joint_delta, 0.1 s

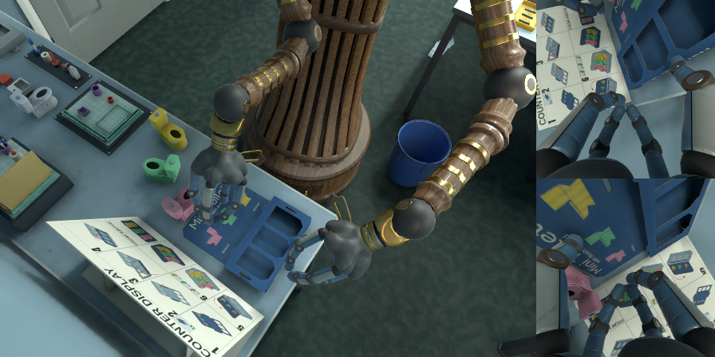R joints -65 31 68 104 -23 -75 -14, 790 -104 87, 64 0 -77, 77 2 64, 101, tips 0 -106 180, 15 0 179, 0 15 179, -15 0 179. L joints 47 54 -81 78 88 -46 5, 863 127 99, 42 -69 -59, -85 -8 -52, 101, tips 0 106 180, 15 0 179, 0 -15 179, -14 0 179. Torso joints 368. Camera 1127 120 1007, -46 -12 -88, -29 96 2

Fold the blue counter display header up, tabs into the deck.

R483484509502513531518504t500496499i500500500m500500500r500500500 L495489477533458543561505t500504499i501500500m500500500r500500500 T499
